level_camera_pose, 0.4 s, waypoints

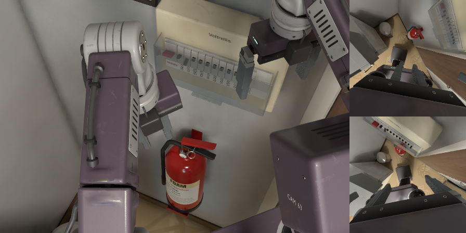R 172 626 460, 0 100 0, 93 0 36, 110. L -36 658 365, 14 99 9, 91 -16 38, 29. Camera 2241, 0 85 52, 100 0 0
R543656365500600500593500536110 L491664341514599509591484538029

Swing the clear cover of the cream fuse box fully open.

L496678351538589527581454537000
